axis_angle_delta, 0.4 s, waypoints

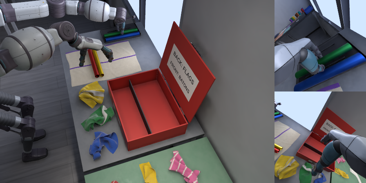R 665 -335 404, 0 0 -100, 100 0 0, 119, tips 21 -14 152, 30 130 154, 6 130 155. L 973 327 30, -1 -5 -100, 0 -100 5, 28, tips 21 -31 153, 29 -79 155, 6 -80 154. Base. Camera 584 -1239 1254, 20 59 -78, 95 -32 0

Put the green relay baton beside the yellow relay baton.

right position: 0.0 0.0 0.0
left position: 0.0 0.0 0.5; gripper: 1.3; thumb: 0.1 -1.3 -0.3; index: 0.0 0.9 -0.3; middle: 0.0 0.3 -0.1
base: 0.0 0.0 0.0
